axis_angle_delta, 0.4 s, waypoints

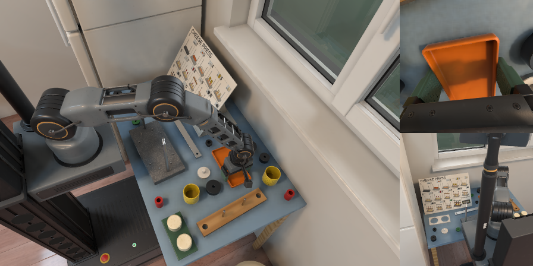R 567 -217 18, 0 0 -100, -100 -1 0, 89. Base. Camera 203 -597 965, 27 52 -81, 91 -42 3

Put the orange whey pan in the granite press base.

position: -1.9 1.7 4.8; rotation: -0.14 -0.18 0.98 0.5; gripper: 8.0
